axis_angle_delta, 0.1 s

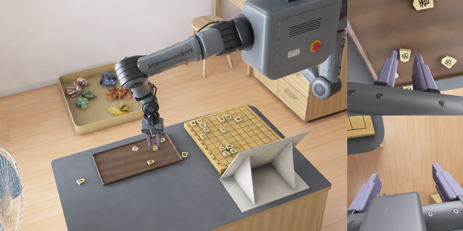R 376 -168 194, 25 21 -95, 97 -3 25, 94. L 279 455 46, 0 0 -100, 50 86 0, 30. Base. Camera -1150 994 1305, 74 -33 -59, -45 -89 -7

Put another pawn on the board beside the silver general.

right position: 0.0 0.0 0.0
left position: 0.0 -0.1 -0.7; rotation: 0.00 0.00 -1.00 0.5
base: 0.0 0.0 0.0
